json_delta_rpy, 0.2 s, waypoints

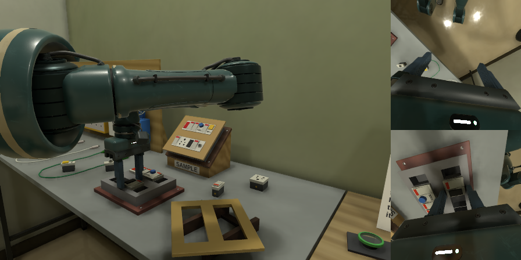R 319 -265 832, 0 0 -100, -77 64 0, 49. L 296 148 1028, 0 0 -100, 0 100 0, 110. Base. Camera -327 -431 1116, 97 -1 -22, -1 -100 0

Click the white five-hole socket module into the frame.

{"right": {"position": {"x": 0.6, "y": -0.7, "z": 0.9}, "rotation": {"roll": 0.3, "pitch": -0.4, "yaw": 0.7}, "grip": 0.51}, "left": {"position": {"x": 0.1, "y": 0.0, "z": -0.2}, "rotation": {"roll": -0.1, "pitch": -0.2, "yaw": 0.0}}, "base": {"forward": 0.0, "left": -0.3, "turn_left": 0.0}}
